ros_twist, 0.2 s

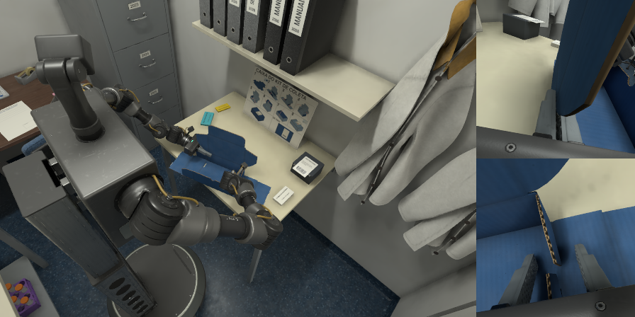R 543 -56 25, 56 25 -79, 41 -91 0, 48. L 518 146 65, 40 -89 -20, -91 -41 0, 3. Base. Camera -15 -596 1138, 45 45 -77, 75 -65 5

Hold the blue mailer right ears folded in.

right_twist: {linear: {x: 0.027, y: 0.015, z: 0.000}, angular: {x: 0.01, y: -0.01, z: -0.02}}
right_gripper: {position: 0.008}
left_twist: {linear: {x: 0.000, y: 0.000, z: 0.000}, angular: {x: 0.00, y: 0.00, z: 0.00}}
left_gripper: {position: 0.000}
cmd_vel: {linear: {x: 0.000, y: 0.000}, angular: {z: 0.00}}
